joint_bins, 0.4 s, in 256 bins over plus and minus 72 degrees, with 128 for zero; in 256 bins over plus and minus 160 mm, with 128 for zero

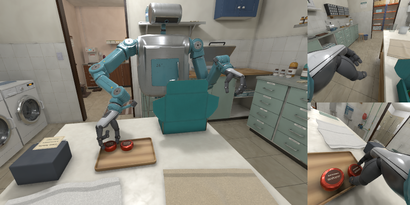R joints 57 43 -72 80 13 -63 111, 620 -336 27, 36 10 -93, 63 -76 17, 30, tips 16 14 124, 15 75 125, 6 44 70. L joints 10 15 7 133 13 -85 56, 479 280 175, 44 -43 -79, -77 -64 -8, 32, tips 15 -23 125, 21 -70 125, 4 -70 125. Torso joints 382. Base. Camera 1116 -210 384, -93 11 -35, 13 99 -2

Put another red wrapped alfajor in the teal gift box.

133 140 128 153 136 123 119 41 128 128 128 128 128 128 128 128 125 128 128 128 128 128 128 128 84 128 128 128 128 128 128 128 128 128 128 128 128 128
